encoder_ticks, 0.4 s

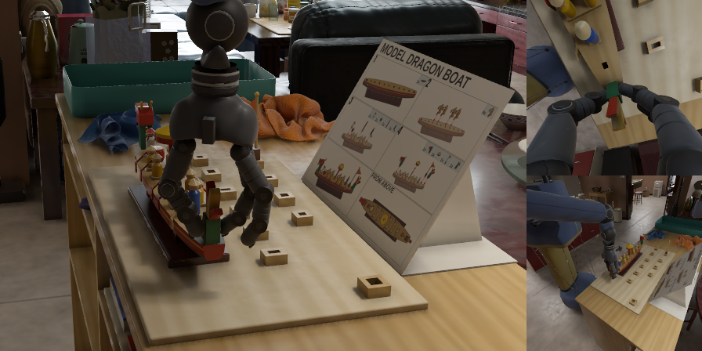R joints 127 54 -134 119 -70 13 -167, 640 -384 103, -3 0 -100, 72 -70 -2, 31, tips 0 -19 177, 15 16 177, -15 52 178. Torso joints 629. Camera 41 -1227 525, 60 73 -32, 78 -62 2
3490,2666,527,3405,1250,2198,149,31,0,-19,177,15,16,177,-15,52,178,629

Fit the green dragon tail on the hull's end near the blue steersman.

3490,2666,527,3405,1250,2198,149,39,0,-25,175,15,20,177,-15,52,178,629
